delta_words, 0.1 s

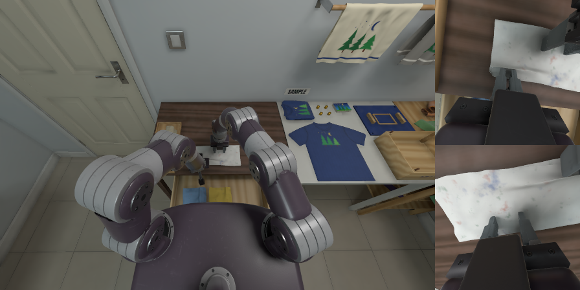R 11 841 503, 0 100 1, -100 0 -2, 44. L -88 831 419, 0 88 47, 100 0 -1, 10. Base. Head 0 57. Camera 1635, 0 84 54, 100 0 0

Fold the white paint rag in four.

R down 1 L down 5 away 3 B500500500
